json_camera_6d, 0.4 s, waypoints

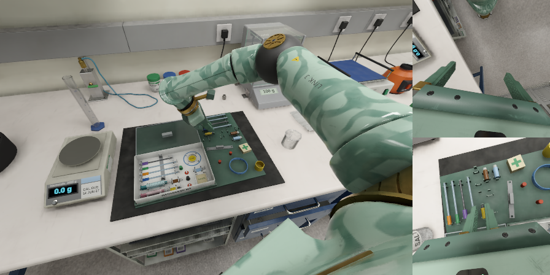R 12 -41 655, 52 46 72, 28 70 -65, 17. L -462 233 152, 1 68 73, -38 68 -63, 110. Base. Camera 508, 0 -68 -73
{"right": {"position": [0.012, -0.041, 0.655], "rotation": [0.810, -0.537, -0.238, 0.275, 0.705, -0.654], "gripper": 0.017}, "left": {"position": [-0.462, 0.233, 0.152], "rotation": [0.924, 0.276, -0.264, -0.382, 0.677, -0.629], "gripper": 0.110}, "base": [0.000, 0.000, 0.000]}

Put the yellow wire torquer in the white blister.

{"right": {"position": [0.011, -0.025, 0.671], "rotation": [0.807, -0.537, -0.248, 0.267, 0.705, -0.657], "gripper": 0.017}, "left": {"position": [-0.462, 0.233, 0.152], "rotation": [0.924, 0.276, -0.264, -0.382, 0.677, -0.629], "gripper": 0.110}, "base": [0.000, 0.000, 0.000]}
